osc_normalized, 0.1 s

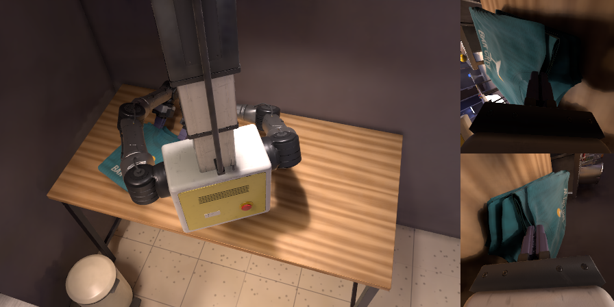R 469 84 88, -58 69 -42, -27 33 91, 3. L 579 177 91, -45 55 -71, 45 -55 -71, 3. Base. Camera -712 73 1450, 60 -10 -79, -25 -97 -6

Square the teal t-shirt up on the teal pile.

[0.007, -0.006, 0.001, 0.000, 0.000, 0.000, 0.91, 0.007, -0.007, -0.001, 0.000, 0.000, 0.000, 0.91, 0.000, 0.000, 0.000]
